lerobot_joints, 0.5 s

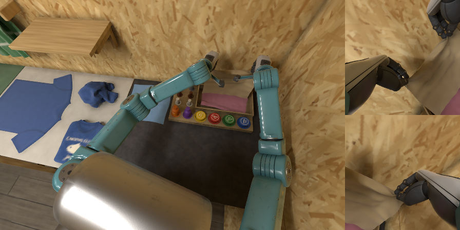R joints 87 8 -39 59 17 -65 29, 790 -125 237, 40 1 -91, 91 3 41, 0, tips 16 43 123, 27 49 125, 4 49 124. L joints 88 7 -53 73 14 -80 50, 735 61 236, 40 3 -92, -91 -6 -40, 0, tips 16 -44 122, 24 -53 125, 5 -52 123. Torso joints 215. Base. Camera 188 -53 781, 40 26 -88, 46 -89 -6
{"right_j1.pos": 86.7, "right_j2.pos": 7.8, "right_j3.pos": -39.0, "right_j4.pos": 59.3, "right_j5.pos": 17.4, "right_j6.pos": -65.4, "right_j7.pos": 29.4, "right_grip.pos": 0, "right_thumb_x.pos": 16.1, "right_thumb_y.pos": 42.8, "right_thumb_z.pos": 123.0, "right_index_x.pos": 27.2, "right_index_y.pos": 49.1, "right_index_z.pos": 124.7, "right_middle_x.pos": 3.6, "right_middle_y.pos": 48.8, "right_middle_z.pos": 124.2, "left_j1.pos": 88.1, "left_j2.pos": 6.9, "left_j3.pos": -53.2, "left_j4.pos": 72.6, "left_j5.pos": 14.2, "left_j6.pos": -79.8, "left_j7.pos": 50.1, "left_grip.pos": 0, "left_thumb_x.pos": 15.9, "left_thumb_y.pos": -44.0, "left_thumb_z.pos": 122.1, "left_index_x.pos": 24.0, "left_index_y.pos": -53.3, "left_index_z.pos": 124.5, "left_middle_x.pos": 4.8, "left_middle_y.pos": -52.3, "left_middle_z.pos": 122.8, "t1.pos": 215.2, "forward.pos": 0.0, "left.pos": 0.0, "turn_left.pos": 0.0}

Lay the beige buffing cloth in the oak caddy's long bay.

{"right_j1.pos": 86.1, "right_j2.pos": 8.9, "right_j3.pos": -38.7, "right_j4.pos": 63.7, "right_j5.pos": 17.6, "right_j6.pos": -71.1, "right_j7.pos": 30.4, "right_grip.pos": 0, "right_thumb_x.pos": 18.4, "right_thumb_y.pos": 65.4, "right_thumb_z.pos": 112.3, "right_index_x.pos": 19.3, "right_index_y.pos": 36.1, "right_index_z.pos": 117.7, "right_middle_x.pos": 4.6, "right_middle_y.pos": 42.7, "right_middle_z.pos": 120.8, "left_j1.pos": 88.1, "left_j2.pos": 7.1, "left_j3.pos": -52.4, "left_j4.pos": 75.4, "left_j5.pos": 16.2, "left_j6.pos": -83.4, "left_j7.pos": 49.3, "left_grip.pos": 0, "left_thumb_x.pos": 18.3, "left_thumb_y.pos": -64.0, "left_thumb_z.pos": 112.3, "left_index_x.pos": 20.3, "left_index_y.pos": -39.1, "left_index_z.pos": 118.3, "left_middle_x.pos": 4.9, "left_middle_y.pos": -48.2, "left_middle_z.pos": 120.8, "t1.pos": 215.2, "forward.pos": 0.0, "left.pos": 0.0, "turn_left.pos": 0.0}
